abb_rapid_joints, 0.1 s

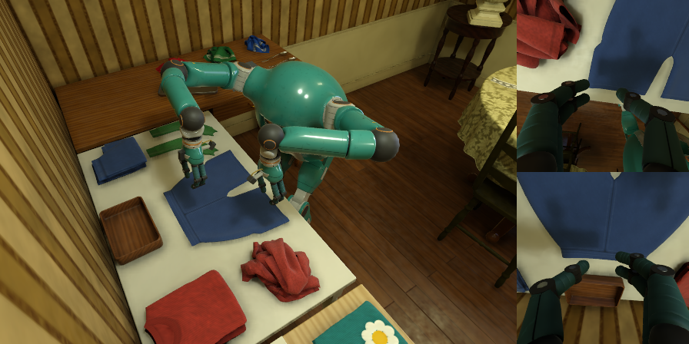R joints 142 45 -90 80 105 -89 -15, 586 -38 147, 15 -5 -99, 20 98 -2, 37, tips 0 -28 145, 12 26 146, -12 26 146. L joints 141 79 -89 109 -67 92 -45, 483 205 149, 0 -1 -100, -24 -97 1, 38, tips 0 28 146, 12 -27 147, -12 -27 147. Torso joints 314. Base. Camera 1061 620 958, -55 -44 -71, -62 79 -1
T_ROB_R: MoveAbsJ [142.3,45.0,-90.2,79.6,104.9,-88.6,-14.8], vmax, fine, tool0;
T_ROB_R: g_MoveTo 37.1;
T_ROB_R: Set_thumb [0.0,-28.4,144.9];
T_ROB_R: Set_index [11.5,25.8,146.0];
T_ROB_R: Set_middle [-11.5,25.8,146.0];
T_ROB_L: MoveAbsJ [140.8,78.7,-88.9,108.8,-66.7,91.6,-44.5], vmax, fine, tool0;
T_ROB_L: g_MoveTo 38.1;
T_ROB_L: Set_thumb [0.0,28.3,145.6];
T_ROB_L: Set_index [11.5,-26.9,146.6];
T_ROB_L: Set_middle [-11.5,-26.9,146.6];
Set_torso [313.5];
Set_base [0.0,0.0,0.0];

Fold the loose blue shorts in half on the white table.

T_ROB_R: MoveAbsJ [141.8,38.3,-92.5,70.8,103.3,-86.3,-14.7], vmax, fine, tool0;
T_ROB_R: g_MoveTo 39.1;
T_ROB_R: Set_thumb [0.0,-28.7,145.4];
T_ROB_R: Set_index [11.5,27.7,146.4];
T_ROB_R: Set_middle [-11.5,27.7,146.4];
T_ROB_L: MoveAbsJ [139.5,80.5,-89.1,111.5,-67.7,90.3,-46.6], vmax, fine, tool0;
T_ROB_L: g_MoveTo 39.7;
T_ROB_L: Set_thumb [0.0,28.7,145.9];
T_ROB_L: Set_index [11.5,-28.2,146.9];
T_ROB_L: Set_middle [-11.5,-28.2,146.9];
Set_base [-0.2,0.3,0.0];
